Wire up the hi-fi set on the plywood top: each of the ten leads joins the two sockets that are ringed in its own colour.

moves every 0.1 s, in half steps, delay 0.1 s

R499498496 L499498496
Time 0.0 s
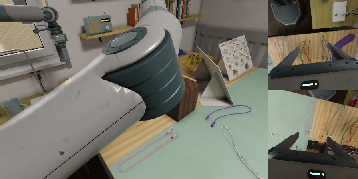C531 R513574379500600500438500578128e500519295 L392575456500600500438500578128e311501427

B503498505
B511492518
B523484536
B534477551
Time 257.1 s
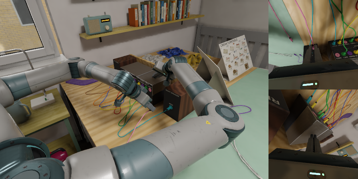C531 R524604458470559575416446508002e551575323 L516621399547582533443500582010e414569429

R496526498 L459482633e417490541
R496534498 L465484624500496500500e426492533
R496540498 L475486613e443492523
L491496583
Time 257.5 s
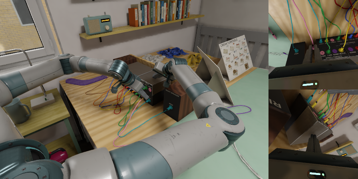C531 R524604458470557577416446507000e552577322 L508618424546582534440500580010e400566436

L506502556502498499500
L513502530
L512504514
L506502506
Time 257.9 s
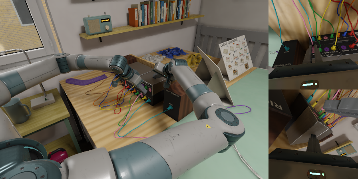C531 R524604458470556577416446506000e552577322 L507617435545582535439500580010e397566438

hold
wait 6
L501502502
hold
hold
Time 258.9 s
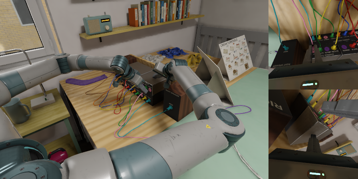C531 R524604458470556577416445506000e552578322 L509618436545582535439500579010e397566438

L498500501
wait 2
L504500502498500501500
L509498503
L513498506
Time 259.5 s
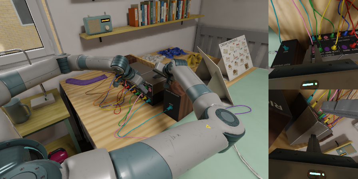C531 R524604458470556577416445506000e552578322 L509618436545582535439500579010e397566438

L512498507
L512500507
L511500509
hold
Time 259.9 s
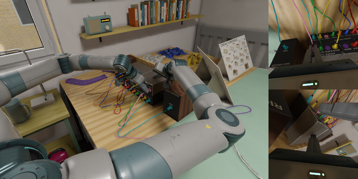C531 R524604458470556577416445506000e552578322 L511617437545582535439500579010e399566437

L504500507
hold
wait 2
L507500507
L513500513
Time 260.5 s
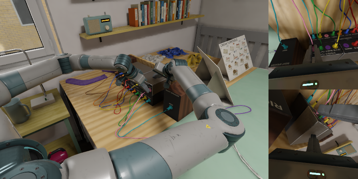C531 R524604458470556577416445506000e552578322 L512618437545582535439500579010e400566437

L518500517
L519500518
hold
hold
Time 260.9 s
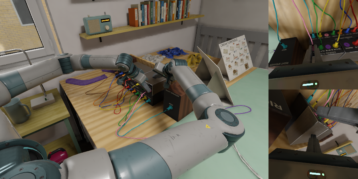C531 R524604458470556577416446506000e551578322 L513617438544583534439500579010e402566436

L504500507
L496500501
L493502497
R493540497
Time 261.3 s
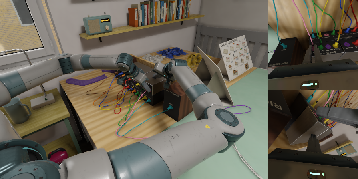C531 R524604458470556577416446506000e551578322 L513617438544583534439500579010e401566436

hold
hold
hold
L498500501500500500500
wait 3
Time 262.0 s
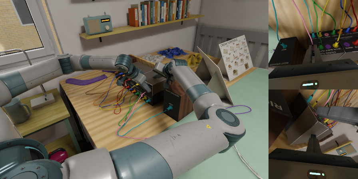C531 R524604458470555578416445506000e552578322 L513617438546582535439500579010e401567436

L498500501
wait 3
L498500501500500500511
hold
hold
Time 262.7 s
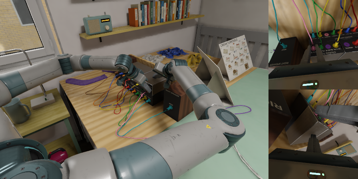C531 R524604458470555578416446506000e552578322 L513617438546582535439500579021e401567436

hold
R493536497 L497498499
R494520499 L488484493498500501500
R496498493490500499516 L481470479498502501500
R505466475 L483462453498510501500
R515436451 L492468423500518500500
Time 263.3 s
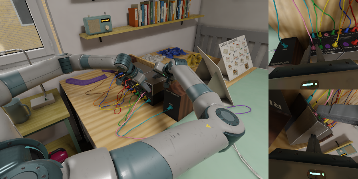C531 R524604458470557577416445507002e552577322 L512616437545582535439500579021e400565437

R537418422 L515488396500528500500
R543416402499496496500e539458426 L532508375500534500500e538508484
R553444388497490485500e540464416 L542524368500538500500e549514477
R562470384495482474500e534472415 L545532366500540500500
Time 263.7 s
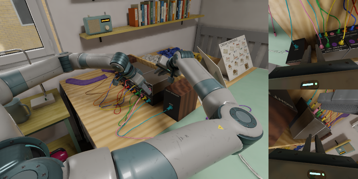C531 R528595450470559575416446509016e557571314 L513612425549582530448500586021e402564436

R571492383495478467500e530480415 L546534368500542500500
R574500383494474466500e525482416 L546534368500542500500
R575504382494474466500 L545532369500542500500
R575504382493476464500 L545534369499540498500
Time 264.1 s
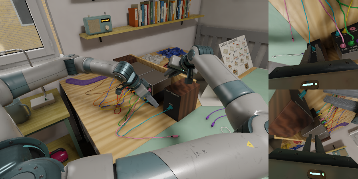C531 R541590428472565571408461500016e563566298 L522618400555582516472499596021e411567431

R577504381493476464500 L546538375497540499500
R577504381494476463500 L548546388497536499500
R577506381494476466500 L551556422500526500500
R576512384494476466500e505488415 L549564455
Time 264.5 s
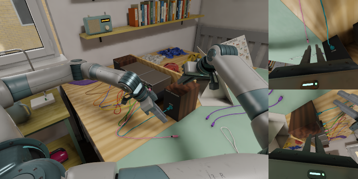C531 R554591408477573565403481487016e565564282 L530625379557582503495500600021e421572424

R575518385494474470500 L538554482
R573522386493474476500 L524538493499500498500
R573530386491472482500 L513518498
R571536387489472488500 L506510498
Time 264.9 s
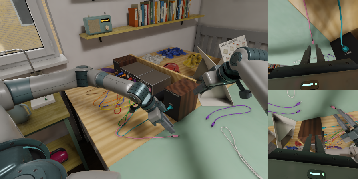C531 R567594388482578560404498473016e566563267 L537634373557582500501500600021e427578419

R570544388490470492500
R570548388491470494500
R568548390491470494500e496504465
R568550390490472492500e497504473
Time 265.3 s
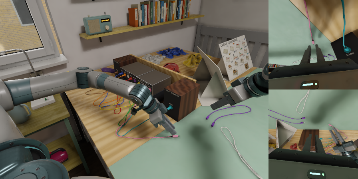C531 R578599372478582553409501459016e565564257 L539636373557582499501500600021e427580418

R568548390490472492500e496502476
R568550390490472492500e499506488
R570550388488470493500e498502494
R571548390488470493500e498504501 L498498501
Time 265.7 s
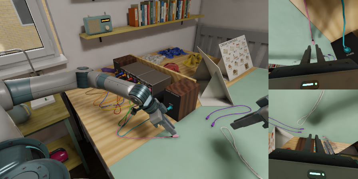C531 R592609351472586543418502443016e564564251 L538636373557582499501500600021e427579418

R571548390490472492500
R569550391490472492500
R568558392491470494500
R563566400492470496500
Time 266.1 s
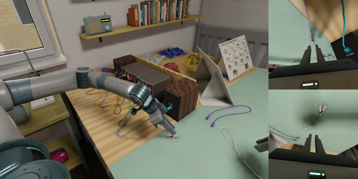C531 R604618332468589533429501429016e564565250 L539636373557582499501500600021e427580418

R553568417495472496500
R540566434498478497500 L497498499
R528550455498484497500
R516534470498490497500
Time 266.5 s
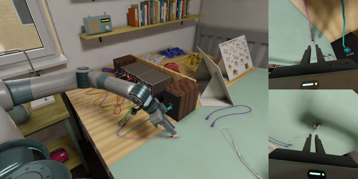C531 R614629317465590525442500419016e565568255 L539636373557582499501500600021e427580418

R507518486499494498500
R502508492499496498500
hold
hold
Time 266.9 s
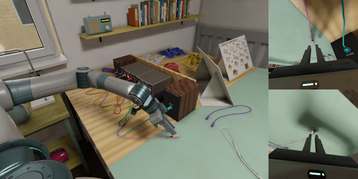C531 R617634313464590523446500416016e565570258 L539636373557582499501500600021e427580418

hold
R497496499
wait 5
R496496501 L493496497
hold
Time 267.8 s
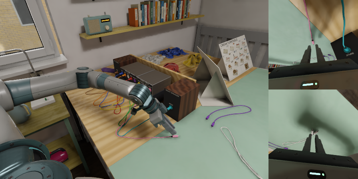C531 R617634313464591523446500416016e565570258 L539636373557582499501500600021e427580418

hold
hold
hold
R501508497493500490500 L496510501500498500500e504504495
R506518498486500476500 L496522501500494500500e503512493
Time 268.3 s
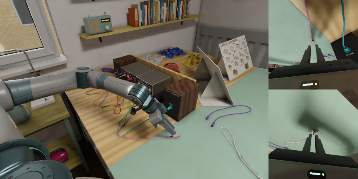C531 R617634313464591523446500416016e565570258 L538636373557582499501500600021e427580418

R514532496475498459500 L497536499e505520489
R517540493471498452500 L503540501500494500500e507528486
R514546496476498461500 L508536502e509526484
R509546499486498476500 L513532501e512518485
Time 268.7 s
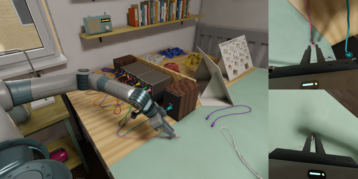C531 R620640312485599509447500415016e564569252 L538642373557582501498500600021e427582417

R504536499 L511520502e511510488
R499522498498500497484 L507512500502500499479
R499508498
hold
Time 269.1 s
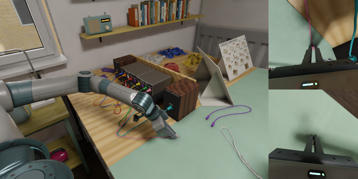C531 R621646312492600505447500415002e564570251 L541645373557582502497500600010e428584416

hold
hold
hold
R496482498 L489484498
R493466500 L476466497
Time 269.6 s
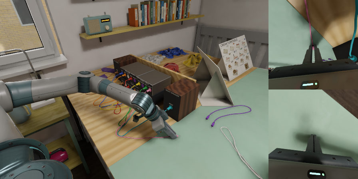C531 R621646312492600505447500415002e564570251 L540645373557582502497500600010e429585415

R470454506 L456438498
R442454515502498499500 L438414498
R406468525500496500500 L427398498
R381482534500496500500 L422392499e461434543
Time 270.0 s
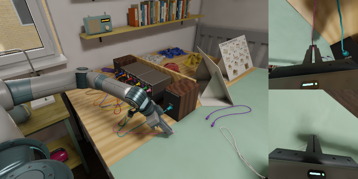C531 R616640314493600505448500415002e563568248 L533635373558582502497500600010e425581419

R366494537501496502500e492494467 L418398514498496501500
R362496539501494502500e494494477 L415410535498490501500
R361498540e497496488 L413438568498482501500
R360498543499494503500e500502500 L415462593500474500500
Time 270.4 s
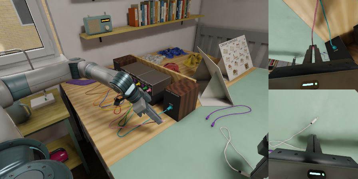C531 R595639320494600504450501413002e561567241 L520619376557582503494500600010e417570427

R364500548e503506512 L419482612501470502500
R366500556499494503500e508508530 L422488617501468502500
R377500561501492502500 L424490616501468502500
R386500567501490502500 L422490617500468500500
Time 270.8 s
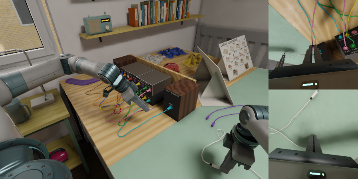C531 R572639328493600504453500412002e562567241 L507616394556582513477500597010e403567435

R395502573501488502500 L422490617500468500500
R401504578499488503500 L420492618500468500500
R404504583501488502500 L422492617500468500500e413494522
R408504586501488502500 L422492617500468500500e416492518
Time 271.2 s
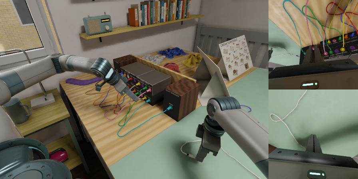C531 R555640341492600503459500409002e564570251 L494614414552582523460500591010e387566441

R411504586500488500500 L423494619501468502500e421490515
R412504585500488500500 L431504616501468502500e430500511
R418504579500488500500 L462534605503476501500e459522503
R431506570502490499500 L498566588502484499500e489540498
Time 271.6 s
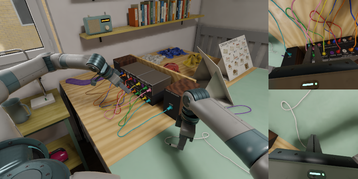C531 R542641354492600503464500407002e565574269 L483614432548582531445500584010e373565444

R463512546503492501500 L531592568
R496518522 L548602554
R519522499501498502500 L553594544
R525520491 L553580537
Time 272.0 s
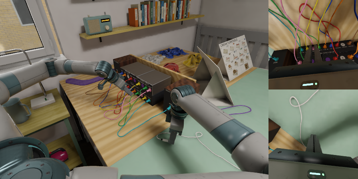C531 R534643363492600503469500405002e564576279 L485627446545582534439500579010e373573443

R519514489 L542554530
L532530522
L520510516
L512502507
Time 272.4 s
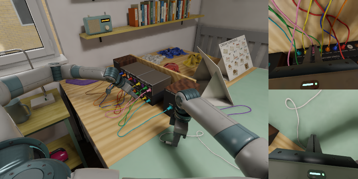C531 R538646362491600503469500405002e564577277 L494638452545582535439500580010e378579441

L504500502
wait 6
R498498501
hold
hold
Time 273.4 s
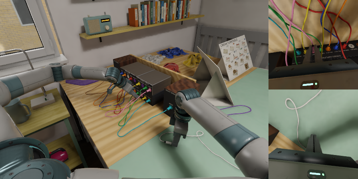C531 R538646362491600503469500405002e564577277 L495639453546582535440500580010e380580441

hold
L504496499
L512496499
L513496501
L512496504
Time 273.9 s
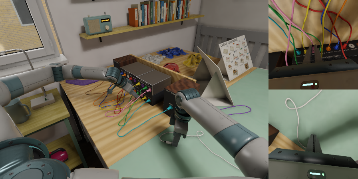C531 R538646362491600503469500405002e564577277 L496639453546582535439500580010e381580441

L511498505e518492498
L510498508e518492498
L506498506e513496498
hold
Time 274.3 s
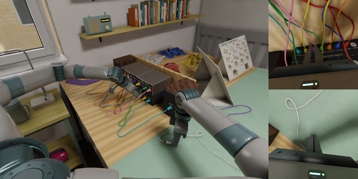C531 R538646362491600503469500405002e564577277 L498639454545582535439500580010e383579440

hold
hold
L506496506
L512496511
L517496515
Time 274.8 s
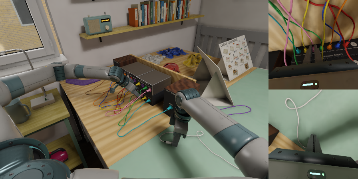C531 R538646362491600503469500405002e564577277 L499639454545582535439500580010e384579440

L518496517
L516496513
L512496511
L503496505
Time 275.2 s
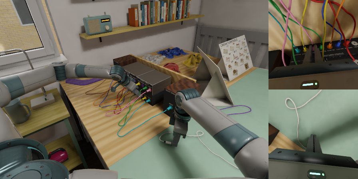C531 R538646362492600503469500405002e564577278 L500639455544583534440500580010e386578440

L494496499
L493496497
hold
L495498496
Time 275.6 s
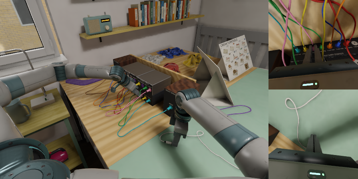C531 R538646362491600503469500405002e564577278 L500639455545582535440500580010e385579440

hold
hold
hold
R499498498499500498514 L495498496498498501511
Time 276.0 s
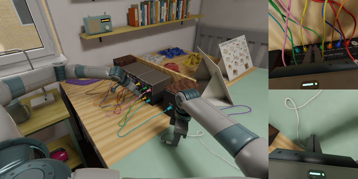C531 R538646362491600503469500405002e565577277 L500639455546582535439500580010e384579440

hold
hold
R497498499500500500500
L493490497
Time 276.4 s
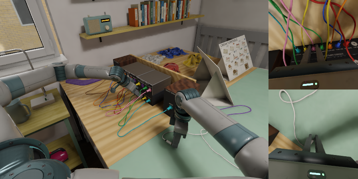C531 R538646362492600503469500405016e564577278 L500639455545582535439500579021e384579440

L484474491
R497486499 L472450480
R499468498 L457424468e466460513
R502440499 L446406459e460450515
